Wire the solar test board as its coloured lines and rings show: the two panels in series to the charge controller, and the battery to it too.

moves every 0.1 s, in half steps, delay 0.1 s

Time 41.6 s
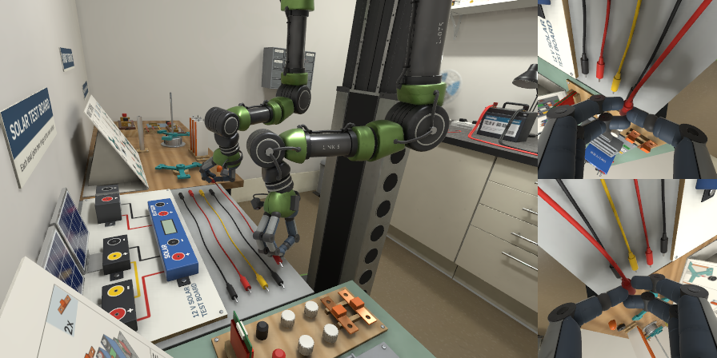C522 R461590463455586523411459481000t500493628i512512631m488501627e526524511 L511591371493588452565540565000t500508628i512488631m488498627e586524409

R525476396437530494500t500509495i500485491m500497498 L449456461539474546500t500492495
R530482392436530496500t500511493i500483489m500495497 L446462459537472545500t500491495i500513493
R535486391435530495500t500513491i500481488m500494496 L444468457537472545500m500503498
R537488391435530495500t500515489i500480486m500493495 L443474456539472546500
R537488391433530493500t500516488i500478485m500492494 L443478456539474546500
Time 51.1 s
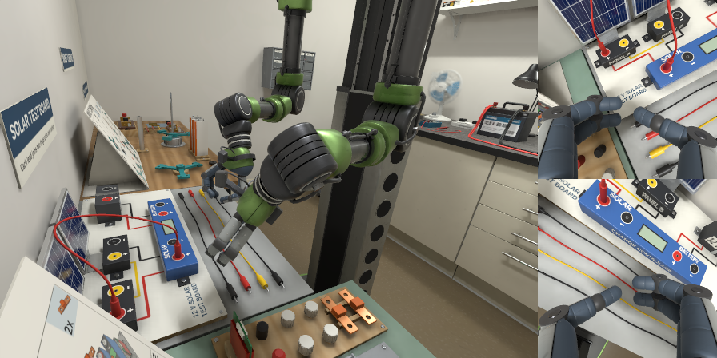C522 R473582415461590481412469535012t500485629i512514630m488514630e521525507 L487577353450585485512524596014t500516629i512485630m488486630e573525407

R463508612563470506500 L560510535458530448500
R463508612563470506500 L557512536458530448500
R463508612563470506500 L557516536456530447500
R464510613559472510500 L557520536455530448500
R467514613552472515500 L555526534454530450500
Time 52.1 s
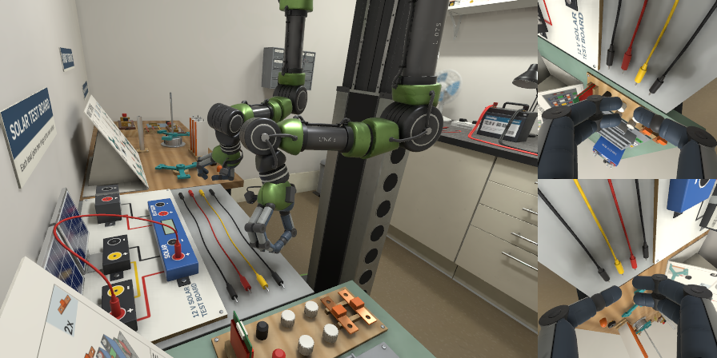C522 R459589464443576532419454465012t500485629i512514630m488514630e524525510 L511588366498579439574542552014t500516629i512485630m488486630e583524405

R511530532518496498500 L519534512485510481500
R508518515 L510522507
R505510507
L503504503
L501500501500500500500
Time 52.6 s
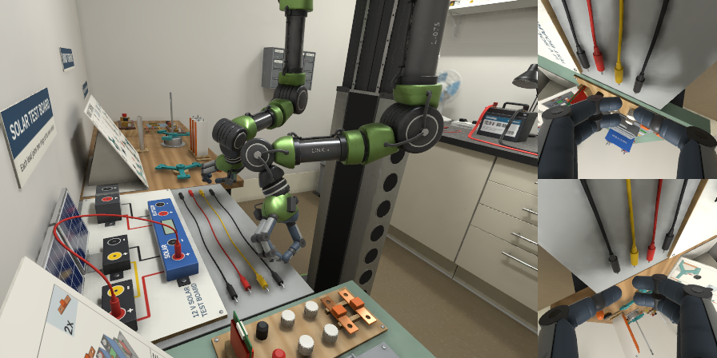C522 R460594469443573538419459458012t500485629i512514630m488514630e524525511 L514594368502573432581538544014t500516629i512485630m488486630e582525404

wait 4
L503500500
hold
hold
R501508499501498499500 L503508500501500499500
R501516499 L501516501
R501530501504500496500 L500530500501500496500
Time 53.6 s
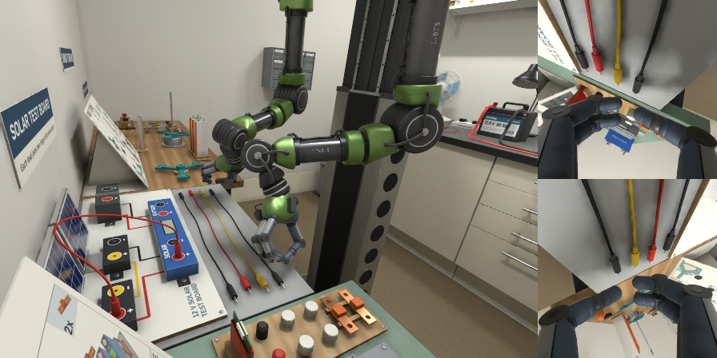C522 R460594469443573538419459457012t500485629i512514630m488514630e523525510 L514594368503573432582538544014t500516629i512485630m488486630e581525404

R501538501505500494500 L500538500501500496500
R501540501507500493500 L501540501503500494500
R501536499505500491500 L501538501
R501528501 L501528501503502497500
R501518501 L501518501
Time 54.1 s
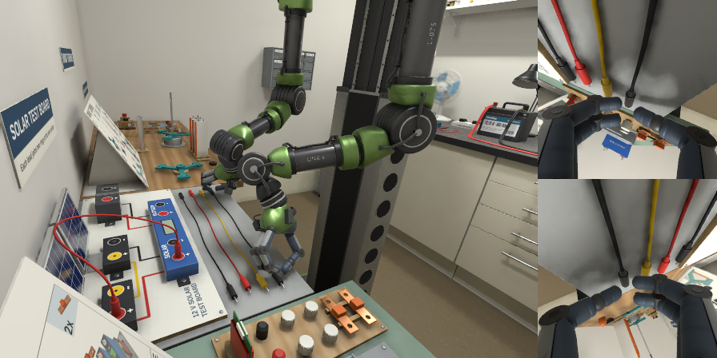C522 R460602469446574541418465456012t500485629i512514630m488514630e521525506 L514602368505574433583534544014t500516629i512485630m488486630e577525404

R501510501 L501508501
R503504500500500500500 L501504501500500500500
hold
hold
Lt500501501
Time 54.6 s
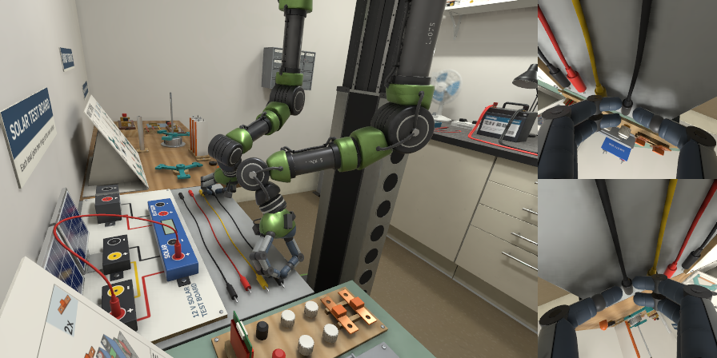C522 R461604469447574542417466456011t500486629i512514630m488514630e520525505 L514604368505574433583534544012t500515629i512485630m488486630e577525404

Rt500503501i500496500m500496500 Lt500497501i500504500m500504500
Rt500504501i500495500m500495500 Lt500496501i500505500m500505500
R500502500t500504501i500495500m500495500 Lt500496501i500505500
Rt500499500i500501500m500495500 Lt500501501i500499500m500505500
Rm500495500 Li500499500m500505500
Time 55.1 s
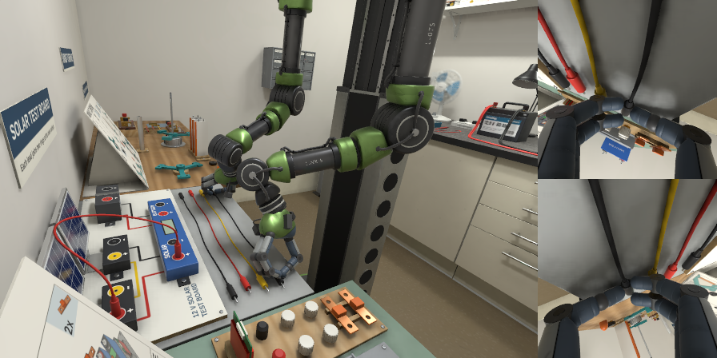C522 R461604469447574541417466456005t500489630i512512631m488510631e520525505 L514604368505574433583534544005t500511629i512488631m488490630e577525404

Rm500495500 Lm500505500
Rt500508496i500494497m500496497 Lt500496498i500503498m500502499
Rt500515491i500488494m500492494 Lt500489494i500509496m500506496
Rt500518487i500485491m500489492 Lt500483488i500513493m500510493
R501500501t500512492i500486493m500493496 Lt500488492i500511494m500507495
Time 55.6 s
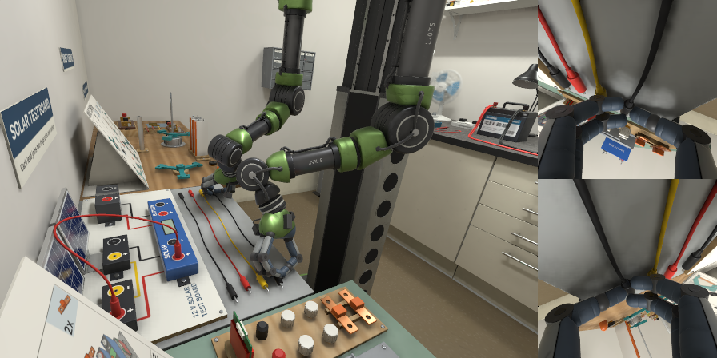C522 R460604469447574541417466456000t500493626i512513631m488501626e520525505 L514604368505574433583534544000t500507627i512487630m488497627e577525404

Rt500512492i500483491m500495497 Lt500493497i500511495m500503499
Rt500510494i500484492m500497499 Lt500497499i500510495m500499501
hold
Rt500507496i500487493m500499500 Lt500496498
R501498501t500510494i500484491m500497498 L500498500t500494497i500511494m500502499
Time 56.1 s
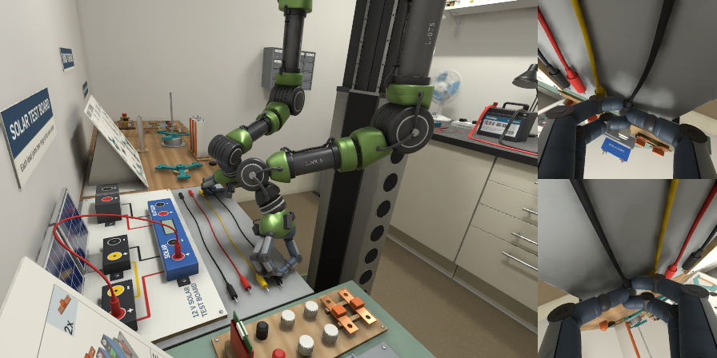C522 R460604469447574541417466456000t500493626i512513631m488500626e520525505 L514604368505574433583534544000t500508627i512487631m488498627e577525404

R497486500496502499500t500514489i500481488m500493495 L496484502501498501500t500493497i500512494
R491470498487506499500 L486468503505496507500m500503499
R486448495472514498500t500512493i500482490m500495497 L469442513515490519500
R480432495456524498500t500508496i500485492m500499499 L456424522524482530500t500493496i500513493
R476426491443528497500t500505498i500487493m500501500 L445422537532476540500
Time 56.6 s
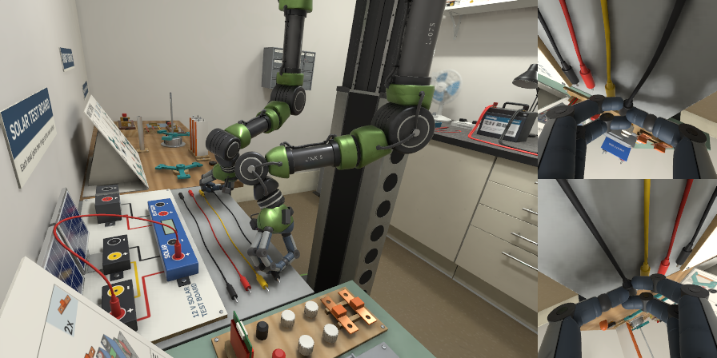C522 R459599468450579536415463463000t500493627i512513631m488499626e523525508 L511598369503578437580536548000t500507628i512487631m488499627e578525404

R468430490438530497500t500507497i500486492m500500499 L441432549536474544500t500492495i500514492m500503498
R464438486438530497500t500509495i500484491m500497498 L438452565539472546500
R458442484438532497500t500512493i500483490m500495497 L437466575540472548500t500490493i500516490m500505497
R454450482438532497500t500513491i500481488m500494496 L436476582540470548500t500488492i500518489m500506496
R448454480438530497500t500515489i500479486m500492495 L437482586541470551500t500486490i500519487m500507495
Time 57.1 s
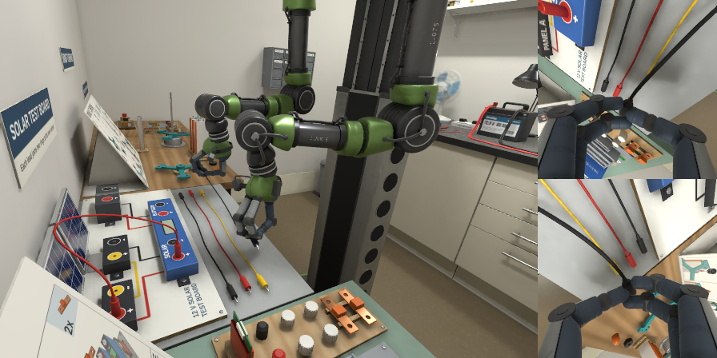C522 R452585465458590508409458503000t500493627i512513631m488500627e531524509 L497586381485590459554542573000t500507628i512487631m488500627e581525405

R444462479438530497500t500517487i500478484m500491494 L438486589541470551500t500484488i500521486m500508494
R442468477436530499500 L438488592542470552500t500482486i500523484m500510493
R439474477436532499500t500515489i500478485m500493495 L438488592543470550500
R438478476436532499500t500517488i500476484m500492494 L436488591542470552500t500483488
R439480474438532497500t500516489i500477485m500493495 L438490589542470552500
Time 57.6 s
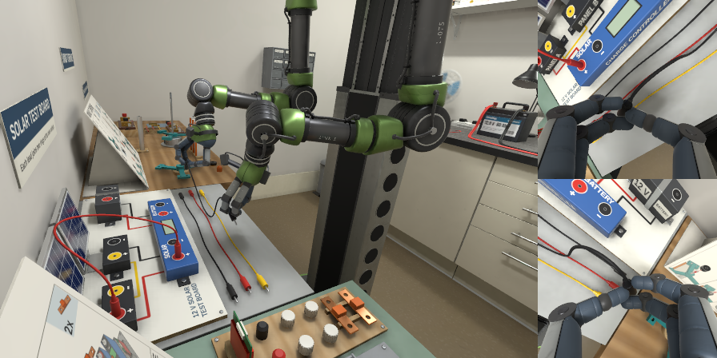C522 R439578459458587475414470541000t500493627i512513631m488499626e530525504 L483583401459589480521530593000t500506627i512487631m488502626e588523405

R438480473438530497500t500513492i500480487m500495496 L436490591542470552500
R441482473438530497500t500514491i500478486m500494496 L436492591542472552500
R439484472435530497500t500511493i500481487m500496497 L435492589542472552500
R438486467435532497500t500510494i500481488m500497497 L430494583542472552500
R435488465438530497500t500512492i500480486m500496496 L424494571539472549500t500484489i500524483
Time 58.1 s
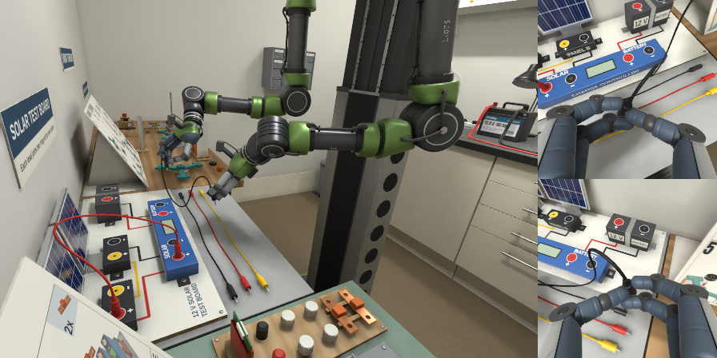C522 R426574452452570448426499567000t500493628i512513631m488499627e524525502 L467581421431572493493503600000t500506627i512487631m488502626e591523402

R427488458453524498500t500514491i500478485m500494495 L419498553532476540500
R423490454470516500500t500516489i500477484m500492494 L421500536523482529500
R436492458486508501500 L436500520512490516500
R456496468t500512493i500479486m500495496 L452500511506496508500t500487492i500522484m500506495
R478498483t500514491i500478484m500494495 L475498504t500491496i500520487m500503498
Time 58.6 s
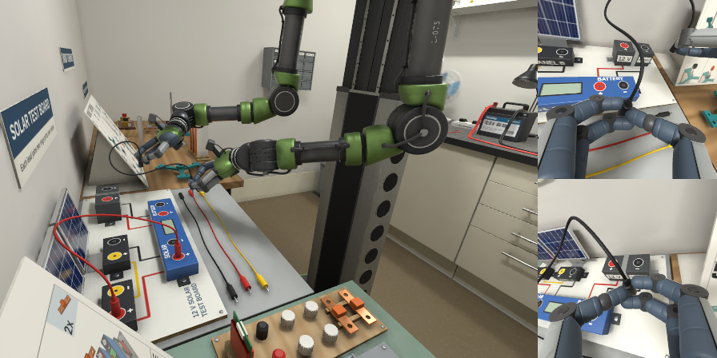C522 R410572443444555438436519574000t500493628i512513631m488498627e513525500 L451580430417555494481481596000t500506627i512487631m488502626e580525401

Rt500511494i500480487m500496497 L490498502t500494498i500517488m500501499
Rt500507497i500483489m500499499 Lt500496499i500516489m500500499
Rt500505499i500484490m500500499 Lt500495498m500500499
Rt500505498m500500499
L500500500
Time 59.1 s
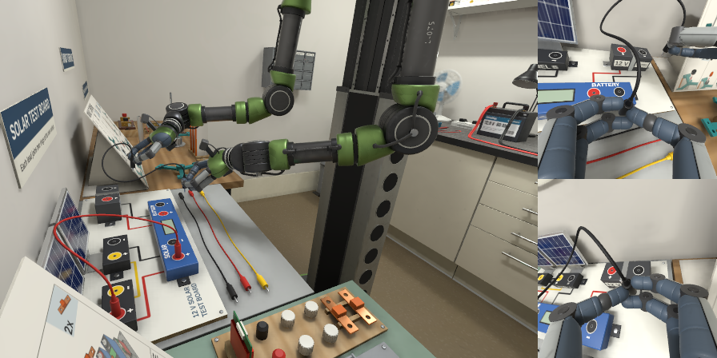C522 R408571442444555438436519574000t500493629i512512631m488500628e512525500 L448579430416555495481480596000t500507629i512488631m488500628e579525402

hold
hold
R503498500
hold
hold
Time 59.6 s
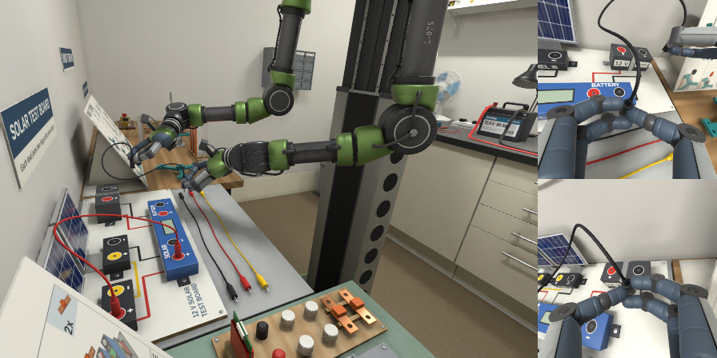C522 R408572442444555438436519574000t500492629i512512631m488500627e512525500 L448580430417555495481480596000t500507629i512488631m488500628e579525402

hold
hold
R493500493 L491498498
R481500485 L478498494
R462504473501500499500 L458500489
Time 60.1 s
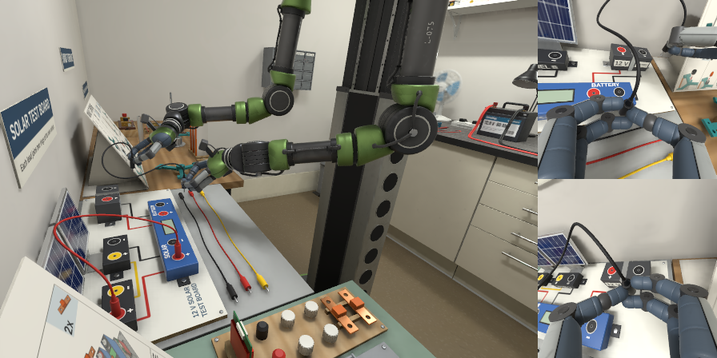C522 R408572441444555438436519574000t500492629i512512631m488500627e510525500 L447580430417555495481480596000t500508629i512488631m488500628e577525402

R447506466504500498500 L443504486497500500500
R439512460506500497500 L433510485
R440518462508500497500 L433516485496500499500
R453524468508500497500 L448522488
R471528479507500498500t500509495i500482487m500497497 L467526492497500497500
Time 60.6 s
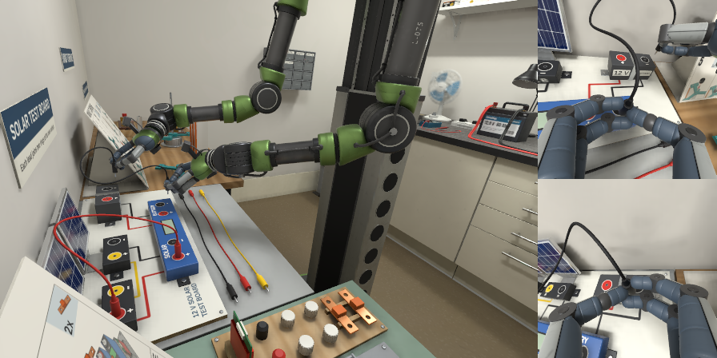C522 R396575434445558440436518575000t500492629i512512631m488500627e496523497 L435582427417555494481482597000t500508629i512488631m488500628e564525404

R487524488t500508496i500483488m500497498 L487524496
R498520496t500506498i500484489m500499499 L497520497t500494498i500516488m500502498
hold
R501504501
hold
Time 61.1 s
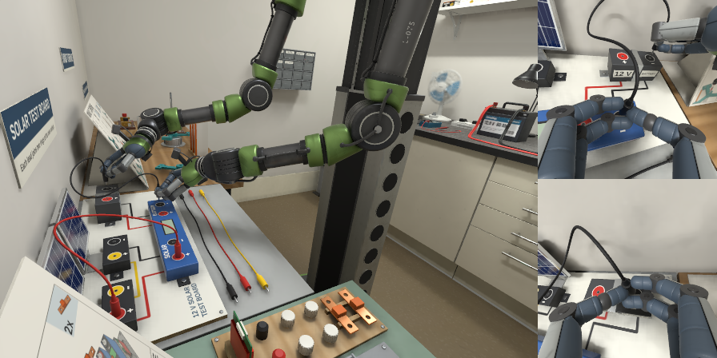C522 R393579432446560441436517575000t500492629i512512631m488500628e493522495 L432586426417556493481483597000t500508630i512488631m488500628e561525404

hold
hold
R503500500 L503500500
R504502498 L504500501499500501500
R504506498 L504506501
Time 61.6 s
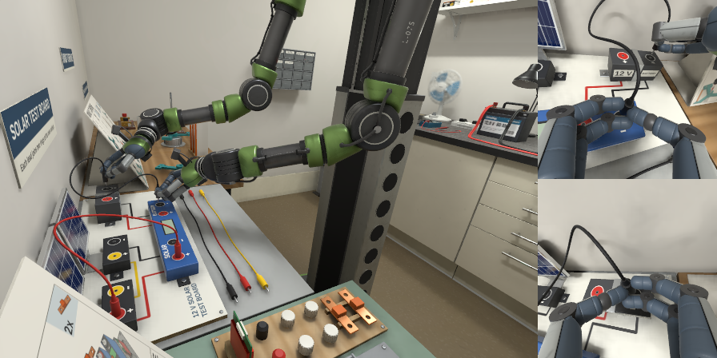C522 R393580432446560441436517575000t500492629i512512631m488500628e492522495 L431587426417556493481483597000t500508630i512488631m488500628e560525404

R501510499499500499500 L504510501
R501512499 L503514500
R501514501 L501514499
R503514500 L501514499
R503514500 L503514500
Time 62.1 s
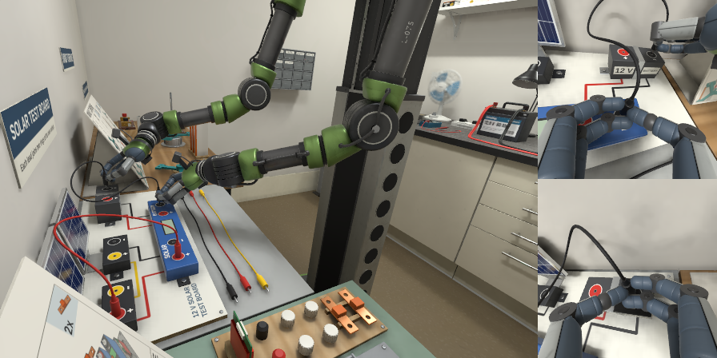C522 R393582432446560441437518575000t500492629i512512631m488500628e491521495 L432589426417555493481484597000t500508630i512488630m488500628e559525404

R503512500 L503514500t500493496
R503512500t500509495i500482487m500497497 L503510500t500492495i500516489m500503498
R503510500t500511493i500481485m500495496 L501508499t500489494i500518488m500504497
Rt500513492i500479484m500493495 Lt500487492i500519487m500506496
Rt500515490i500478482m500492494 Lt500485490i500521485m500507495
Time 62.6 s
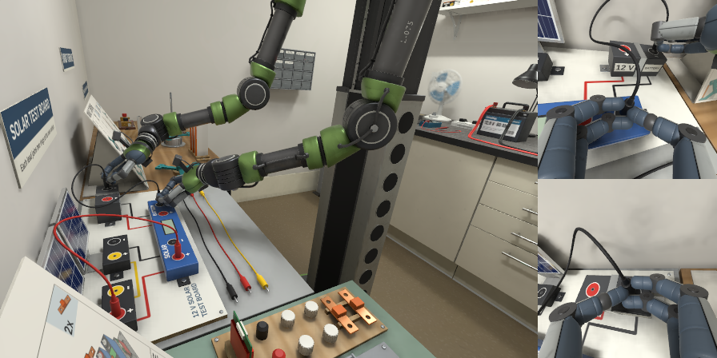C522 R393584431446559441437517575000t500493629i512512631m488500627e490521495 L432591426417555493481484597000t500508630i512488630m488501627e558525405

Rt500517488i500476481m500491493 Lt500483487i500522483m500508493
Ri500475480 Lt500481485i500523482m500509492
Rt500518488m500491493
Li500524482m500509493
Lt500481486
hold
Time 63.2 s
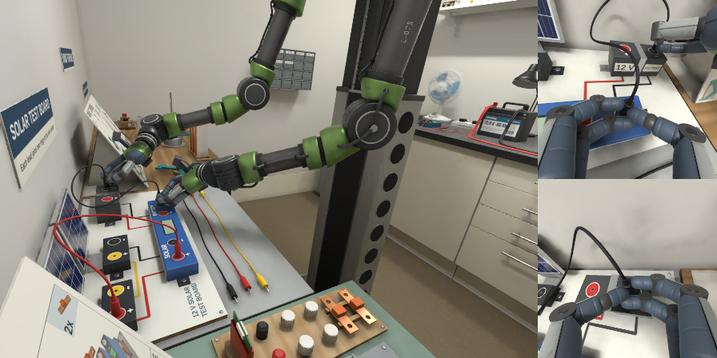C522 R393584431446559441437517575000t500493628i512513631m488498627e490521495 L432591426417555493481484597000t500508629i512488630m488503627e558525405

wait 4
R503506500 L503504500
R503510500 L501508499
R503514500 L501512499
R503518503 L501516499
R503522503501500499500 L501520499
R503524503 L501520499
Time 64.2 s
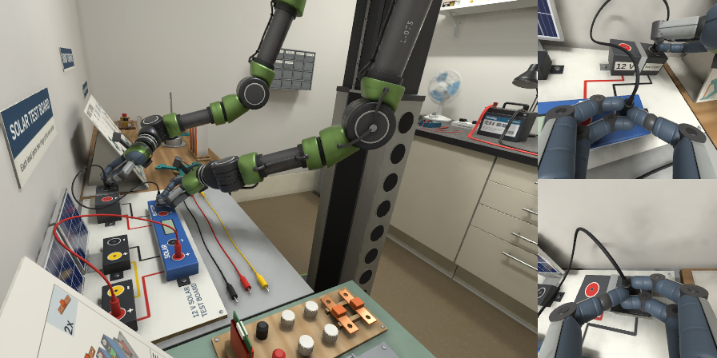C522 R393585431445559440436517575000t500493628i512513631m488498627e489521495 L432592426417555493481484597000t500508629i512488630m488503627e557525405

R504524501
Rt500520483i500478487 L501516499501498499500
L501516499t500478481i500521489
hold
hold
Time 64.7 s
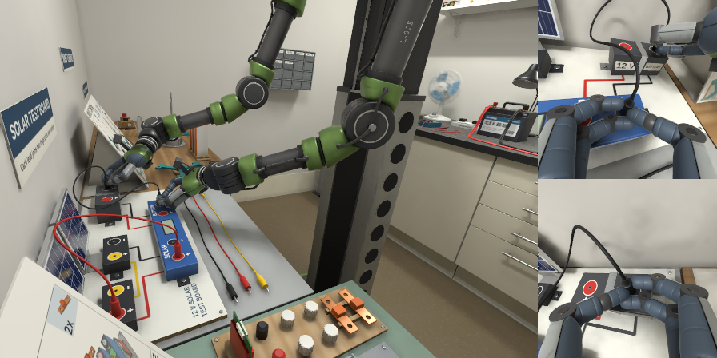C522 R393586431445559440436517575000t500493628i512513631m488498627e488521495 L432592427416554493480483597000t500507628i512487631m488503626e557525405

R503506500t500515488i500482491m500494495 L501508499t500484487i500517491m500506495
R503502500t500506496i500493497m500498498 L503500500t500494496i500507497m500502498
R503500500t500499500i500501500m500501500 Lt500501500i500500499m500499500
R503500500t500498500i500502500m500502500 L504498498t500503500i500498499m500498500
R509492508t500496500i500503500m500503500 L513492501t500504500i500497499m500497500
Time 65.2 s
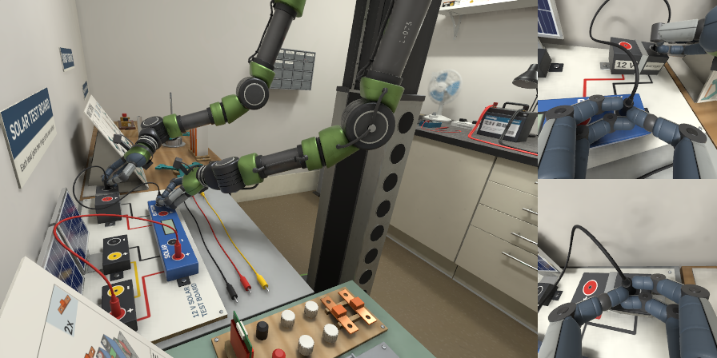C522 R393586432446560441436517575000t500492628i512514632m488499627e490521495 L432592427417555492480483597000t500508628i512486631m488502626e558525405

R518482516t500495500i500504500m500504500 L526482502499502499500t500505501i500496500m500495500
R538464535t500494501i500504499m500513502 L551466506494506495500t500505501i500496500m500486502
R560452550i500501499m500513503 L577452508488510486500t500504501i500499500m500487503
R585444561t500497501i500497499m500510503 L597448510479516475500t500503501i500502500m500489503
R601444565501500501500t500498501m500505502 L602452507472520466500
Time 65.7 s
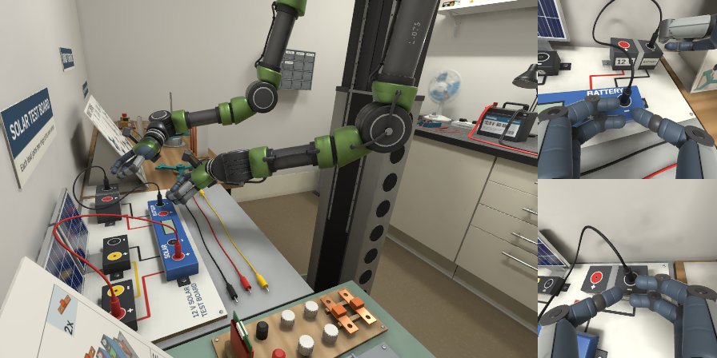C522 R402579439446560441437517575011t500486628i512517631m488512629e503524499 L443586428420560494485490598012t500515629i512483630m488489629e571525403

R609456561513494501500t500499501m500503501 L600468497468520460500
R606470556528486502500 L593484484467520459500m500499501
R591486545544476502500 L587498463465520458500m500499501
R575496536557470503500 L581502444465524455500
R562500530565466503500 L577504424464526454500
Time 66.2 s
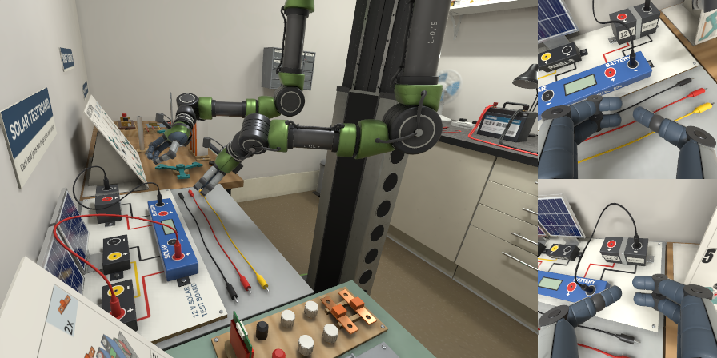C522 R423573451451571449428500570013t500485629i512515630m488514630e523525502 L463582424440579488501516599013t500515629i512485630m488486630e581525402

R558504526570466504500 L572504412464526451500
R555506526570466504500 L568506405461526451500
R556508524568464503500 L565506402459528449500
R555510526568464503500 L565506402459528449500
R556512524568466503500 L566506403461528448500
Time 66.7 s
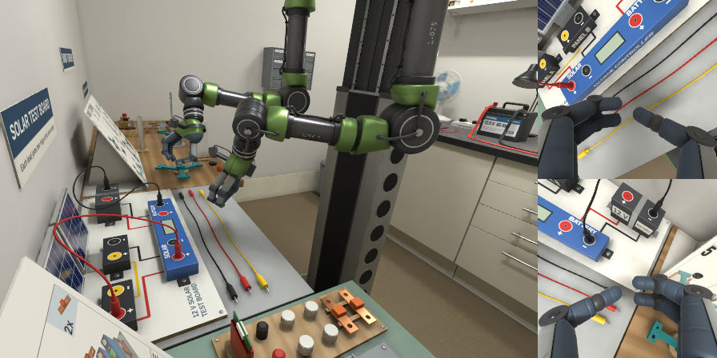C522 R435575457458588479414469541013t500485629i512514630m488514630e525525503 L479584403466590473530538588013t500515629i512485630m488486630e578525403

R556516524570466504500 L565506405461528448500
R556520524570466504500 L565508405461528448500
R555526523568466505500 L565508405458528454500
R551532522566466508500 L565510405458528459500
R546540518563466511500 L568516408457528464500
